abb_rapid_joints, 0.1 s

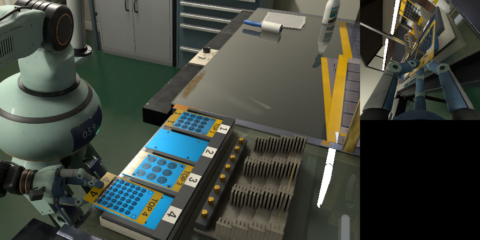R joints 81 77 125 79 89 -23, 217 -194 820, 94 33 -7, -7 -1 -100, 0, tips 0 -9 146, 6 4 146, -5 3 146. Torso joints 284. Base. Camera 613 -677 1428, -29 77 -57, 93 36 1
MoveAbsJ [81.5,77.2,124.9,79.1,88.7,-23.0], vmax, fine, tool0;
g_MoveTo 0.0;
Set_thumb [0.0,-8.5,145.8];
Set_index [5.5,3.5,145.8];
Set_middle [-5.2,3.5,145.8];
Set_torso [283.9];
Set_base [0.0,0.0,0.0];

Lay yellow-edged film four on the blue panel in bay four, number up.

MoveAbsJ [80.8,77.3,124.6,80.3,87.8,-23.4], vmax, fine, tool0;
g_MoveTo 10.9;
Set_thumb [0.0,7.5,136.6];
Set_index [-14.4,-8.0,130.3];
Set_middle [14.5,-7.9,130.4];
Set_base [-0.1,0.0,0.0];
